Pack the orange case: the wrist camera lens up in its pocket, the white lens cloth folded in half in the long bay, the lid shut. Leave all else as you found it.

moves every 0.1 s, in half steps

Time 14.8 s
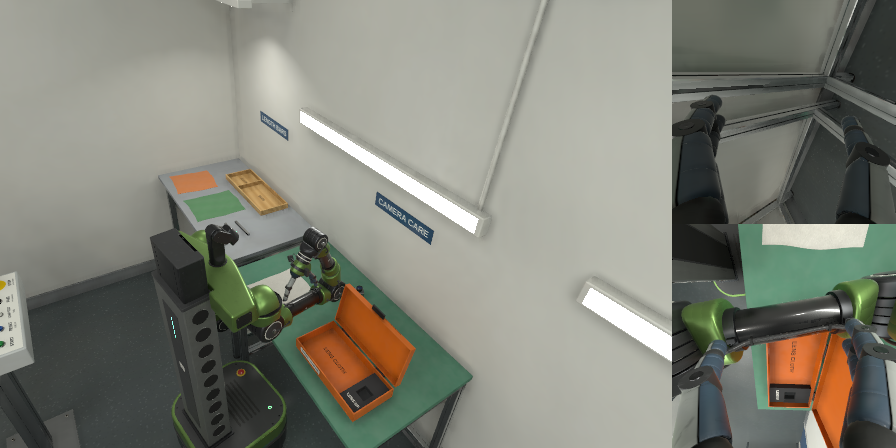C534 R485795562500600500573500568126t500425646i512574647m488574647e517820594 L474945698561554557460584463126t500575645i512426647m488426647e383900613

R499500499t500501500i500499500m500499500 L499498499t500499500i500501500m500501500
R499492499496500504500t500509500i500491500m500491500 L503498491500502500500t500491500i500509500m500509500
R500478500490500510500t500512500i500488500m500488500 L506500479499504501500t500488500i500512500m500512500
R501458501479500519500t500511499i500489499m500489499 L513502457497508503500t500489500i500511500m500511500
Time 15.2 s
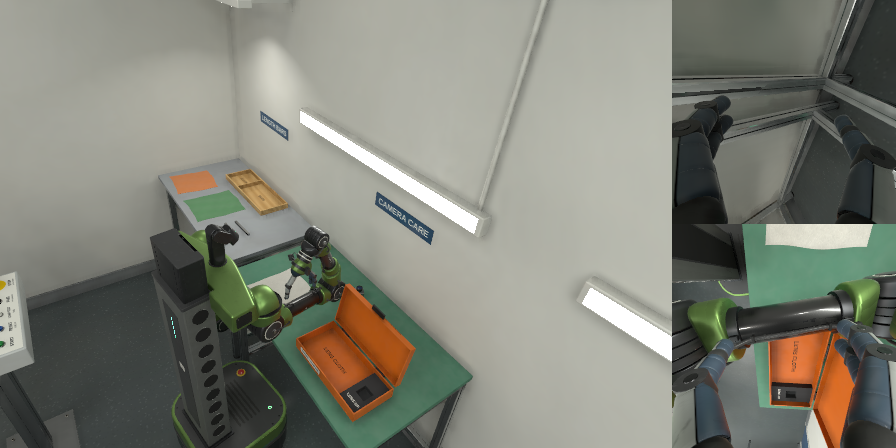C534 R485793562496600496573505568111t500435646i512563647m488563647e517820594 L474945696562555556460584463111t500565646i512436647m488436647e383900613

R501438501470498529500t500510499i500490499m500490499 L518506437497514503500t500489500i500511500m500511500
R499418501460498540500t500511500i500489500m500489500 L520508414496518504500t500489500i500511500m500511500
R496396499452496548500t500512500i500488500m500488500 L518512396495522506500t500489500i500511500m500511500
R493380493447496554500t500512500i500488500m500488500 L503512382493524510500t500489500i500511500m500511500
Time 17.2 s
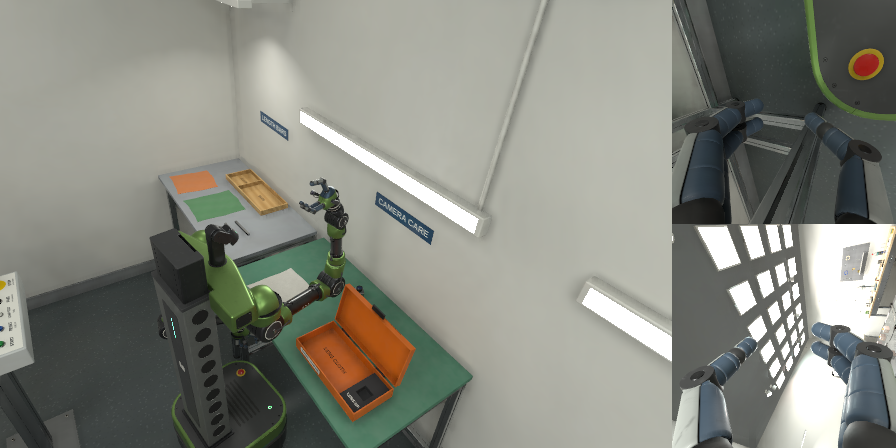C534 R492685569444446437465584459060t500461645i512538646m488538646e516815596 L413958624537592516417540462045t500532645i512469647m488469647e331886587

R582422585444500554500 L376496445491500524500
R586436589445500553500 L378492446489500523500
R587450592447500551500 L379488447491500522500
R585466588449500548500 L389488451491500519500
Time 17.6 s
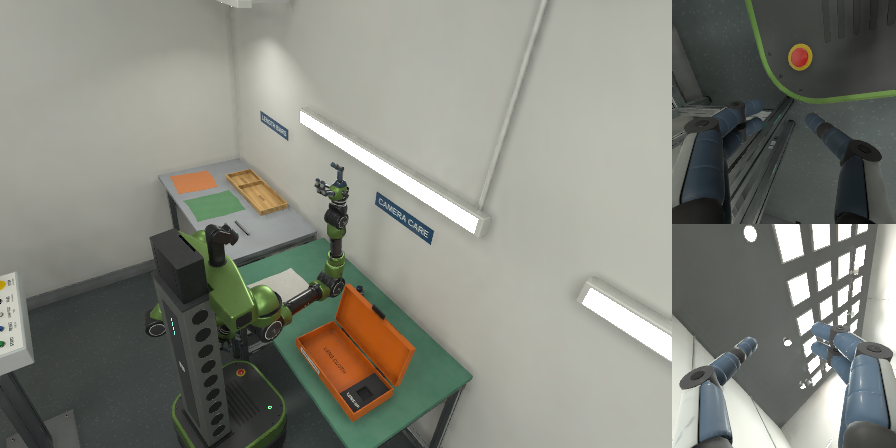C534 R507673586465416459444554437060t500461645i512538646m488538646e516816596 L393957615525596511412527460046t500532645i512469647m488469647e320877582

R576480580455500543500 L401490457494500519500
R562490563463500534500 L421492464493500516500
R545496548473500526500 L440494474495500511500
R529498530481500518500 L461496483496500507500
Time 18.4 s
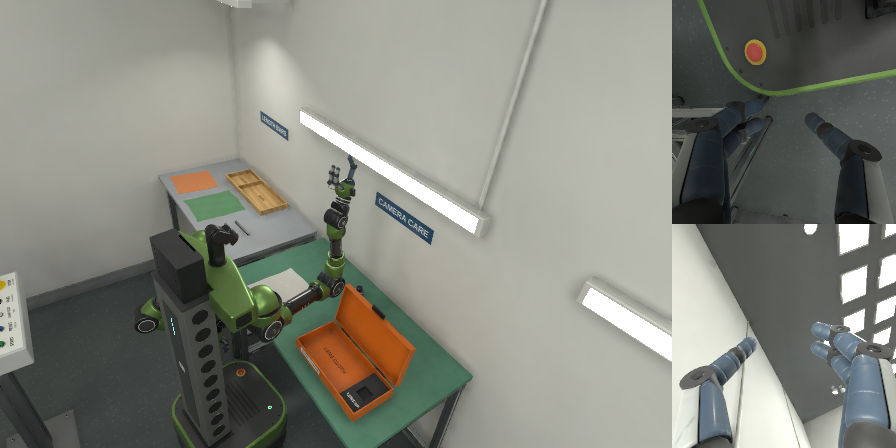C534 R519671599485403481436524427060t500461645i512538646m488538646e516816596 L378955608515599507410517459046t500532645i512469647m488469647e311867578

hold
hold
hold
R497498494
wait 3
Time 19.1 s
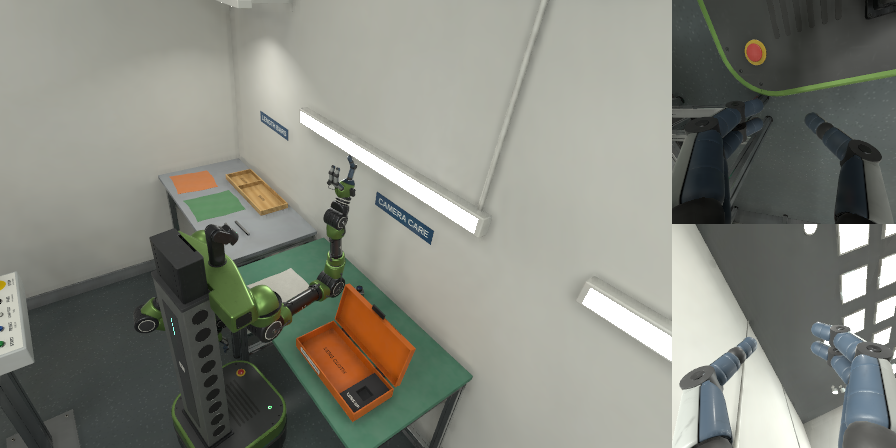C534 R519671599485403481436524427060t500461645i512538646m488538646e516816596 L378955608515599507410517459046t500532645i512469647m488469647e311867578

hold
R497496497 L500498500
R497492497e500494500 L500492500e501494501
R498484496e500486500 L500486500e501486501
R500476497e500478500 L500476500e500478503
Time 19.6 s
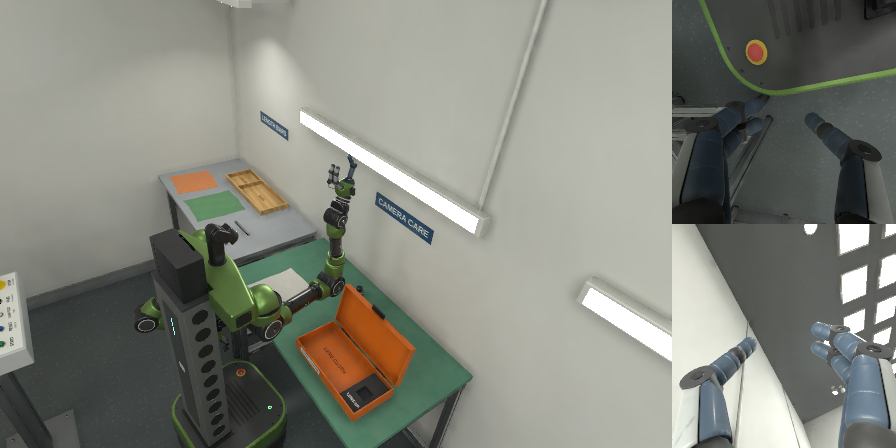C534 R519670599485403481436524427060t500461645i512538646m488538646e516814596 L378954608515599507410517459046t500532645i512469647m488469647e311866578

R500470497e500470500 L499470499e501470501
R499462499e500462500 L499462499e500462500
R497452497e500454500 L499454499e500454500
R497444497e500446500 L500446500e500450500
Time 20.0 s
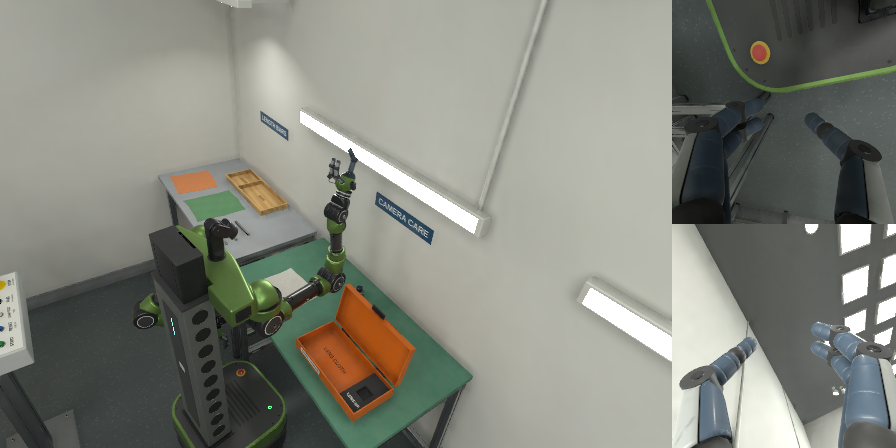C534 R519663599485403481436524427060t500461645i512538646m488538646e516808596 L378947608515599507410517459046t500532645i512469647m488469647e311860578

R498438496e500440500 L500438500e497446500
R500438497e500438500 L500436500e497446500
R500442497e500444500 L499442499e500448500
R498446496e500448500 L499448499e500450500
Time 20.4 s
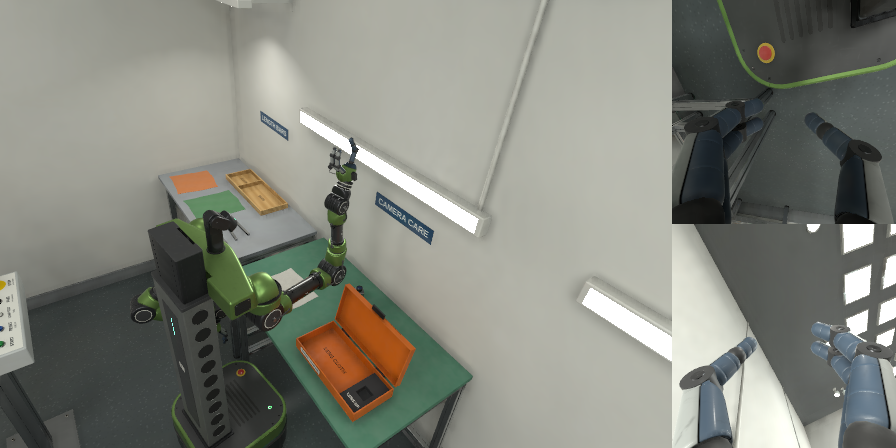C534 R519653599485403481436524427060t500461645i512538646m488538646e516798596 L378937608515599507410517460046t500532645i512469647m488469647e311851578

R497448497e500450500 L499450499e500450500
R497448497e500450500 L499450499e501450501
R497448497e500448500 L500448500e501450501
R498448496e500450500 L500448500e501450501
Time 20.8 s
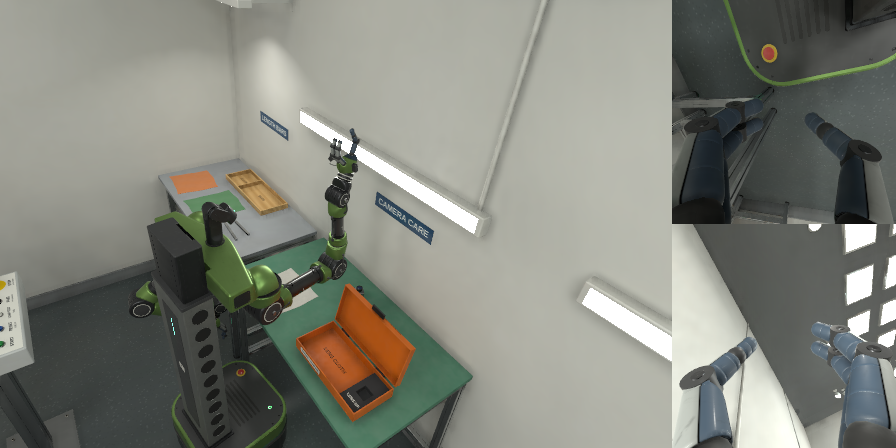C534 R519644599485403481436524427060t500461645i512538646m488538646e516790596 L378929608515599507410517460046t500532645i512469647m488469647e311843578

R498448496e500448500 L500448500e501450501
R498448496e500450500 L499448499e500450500
R498452496e500454500 L499452499e501452501
R497450497e500452500 L499450499e500452500
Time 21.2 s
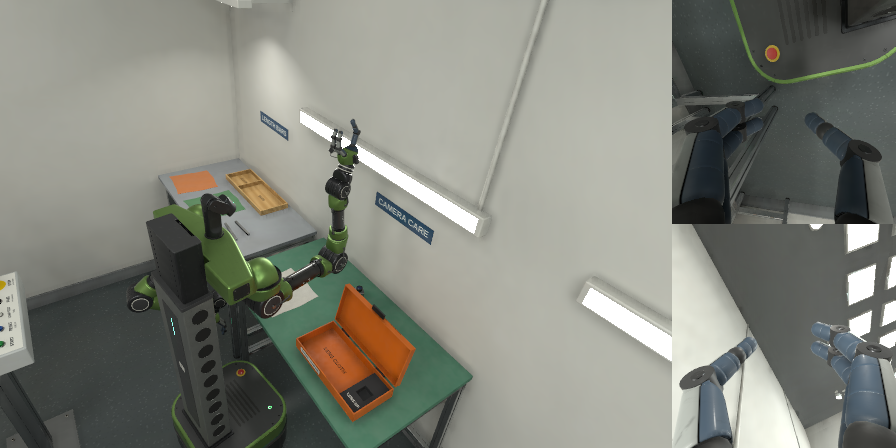C534 R519636599485403481436524427060t500461645i512538646m488538646e516781596 L378920608515599507410517460046t500532645i512469647m488469647e311834578

R499452499e500454500 L500454500e501452501
R499448499e500448500 L500448500e501450501
R498448496e500448500 L499448499e501448501
R498446496e500448500 L499446499e500448500
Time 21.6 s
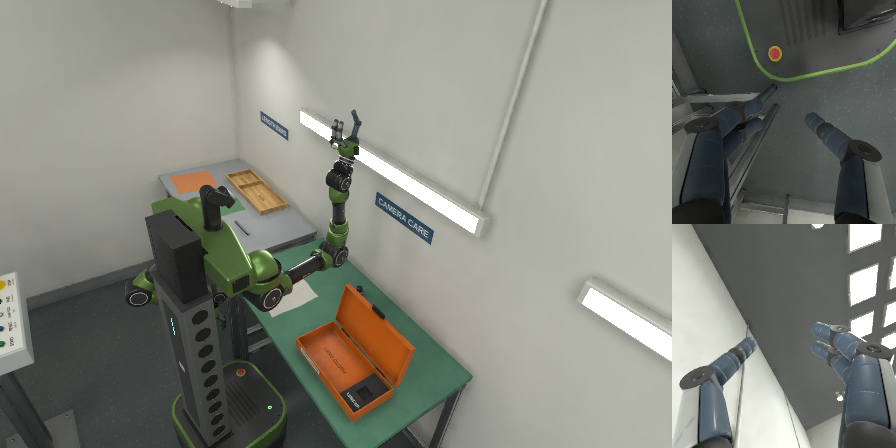C534 R519627599485403481436524427060t500461645i512538646m488538646e516773596 L378911608515599507410517460046t500532645i512469647m488469647e311826578

R498448496e500448500 L499448499e500450500
R498452496e500452500 L501452499e503452500
R498448496e500450500 L500450500e501450501
R498448496e500448500 L499448499e501448501
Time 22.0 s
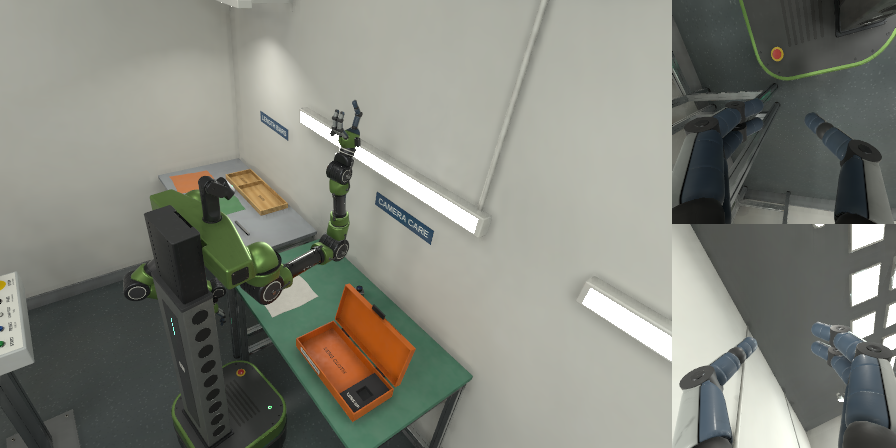C534 R519619599485403481436524427060t500461645i512538646m488538646e516764596 L378903608515599507410517460046t500532645i512469647m488469647e311817578

R499446499e500448500 L499446499e500448500
R497448497e500450500 L499448499e500450500
R497448497e500450500 L499450499e500452500
R498452496e500454500 L499454499e501454501
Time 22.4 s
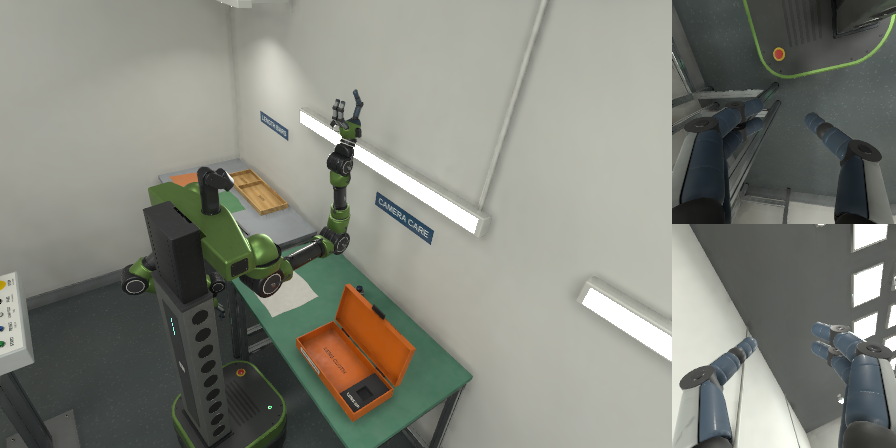C534 R519610599485403481436524427060t500461645i512538646m488538646e516755596 L378894608515599507410517460046t500532645i512469647m488469647e311808578

R500452497e500454500 L499454499e501454501
R500454497e500454500 L501452499e503454500
R498448496e500450500 L501448499e503452500
R497450497e500450500 L500448500e503450500
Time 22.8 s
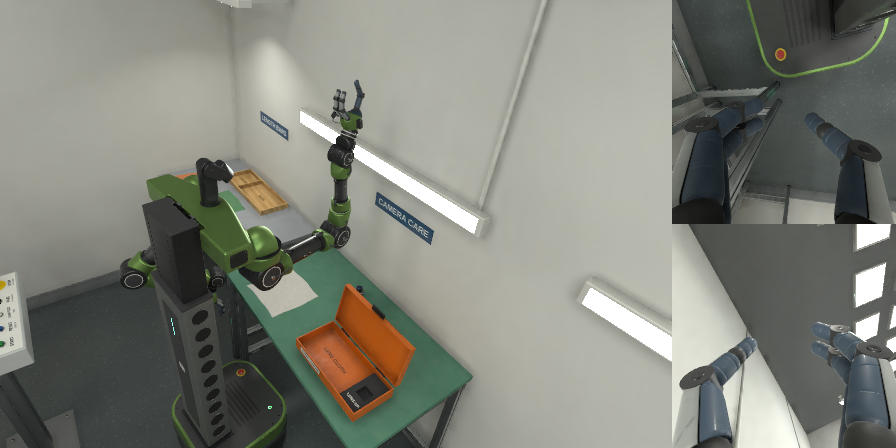C534 R519602599485403481436524427060t500461645i512538646m488538646e516747596 L378886608515599507410517459046t500532645i512469647m488469647e311800578

R497448497e500448500 L499448499e500448500
R497448497e500450500 L499448499e500448500
R498446496e500448500 L499448499e500448500
R498448496e500448500 L499450499e501450501
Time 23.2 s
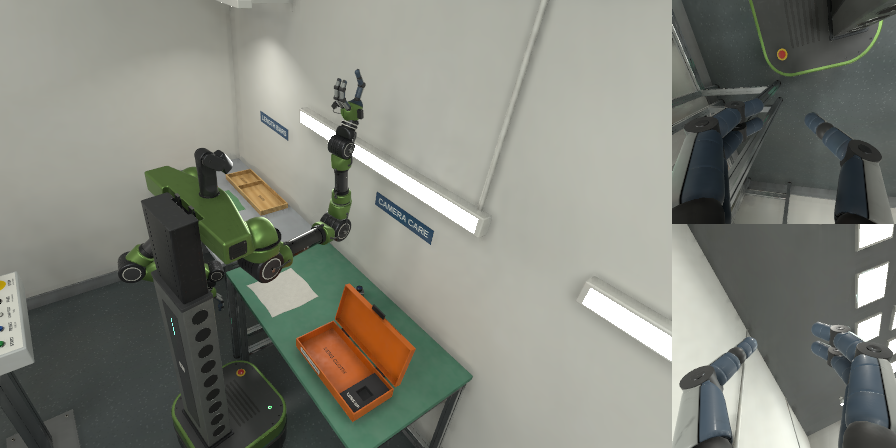C534 R519593599485403481436524427060t500461645i512538646m488538646e516739596 L378877608515599507410517460046t500532645i512469647m488469647e311792578

R498448496e500448500 L499448499e501450501
R498450496e500452500 L499450499e501450501
R498448496e500448500 L499448499e501450501
R497450497e500450500 L499450499e501450501
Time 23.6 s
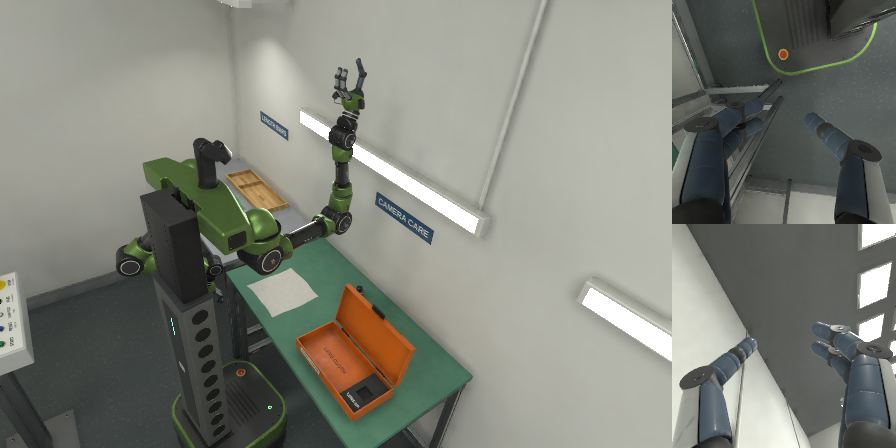C534 R519585599485403481436524427060t500461645i512538646m488538646e516730596 L378869608515599507410517460046t500532645i512469647m488469647e311783578

R497448497e500450500 L499448499e501450501
R497448497e500448500 L501448499e501450501
R498450496e500450500 L501450499e503450500
R498454496e500456500 L499456499e504452501
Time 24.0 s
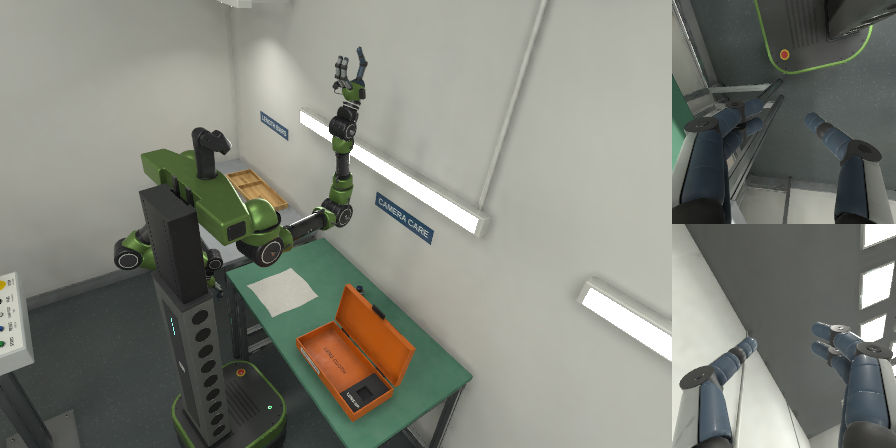C534 R519576599485403481436524427060t500461645i512538646m488538646e516721596 L378860608515599507410517459046t500532645i512469647m488469647e311774578

R500462497e499464499 L499464499e504456501
R500470497e500472500 L499472499e503466500
R500480497 L500480500e501478501
R498488496 L499488499
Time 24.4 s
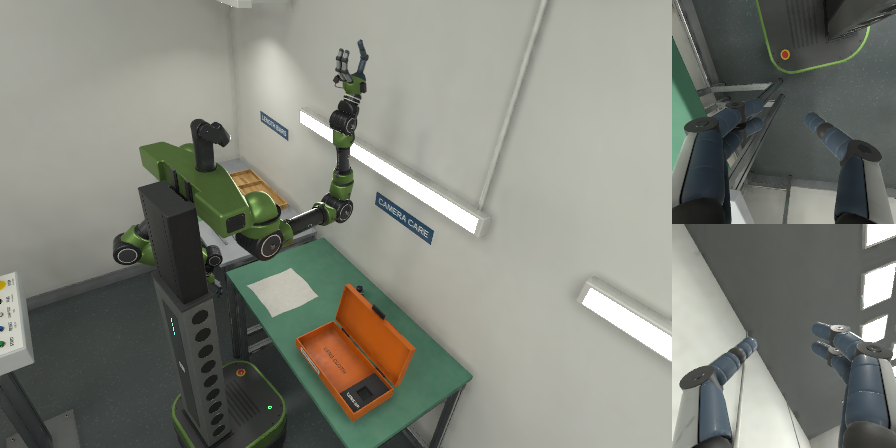C534 R519572599485403481436524427060t500461645i512538646m488538646e516716596 L378856608515599507410517460046t500532645i512469647m488469647e311768579

hold
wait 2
R497498497
hold
hold
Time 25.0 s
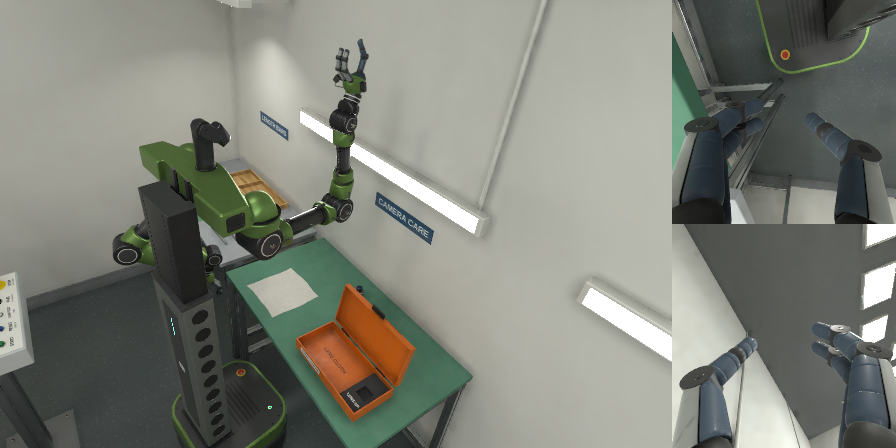C534 R519571599485403481436524427060t500461645i512538646m488538646e516716596 L378856608515599507410517459046t500532645i512469647m488469647e312767577

R498496496 L500496497
R498488496e500490500 L500488497e497490509
R498476496e500478500 L500476497e499478507
R497460497e500462500 L499462499e501462501
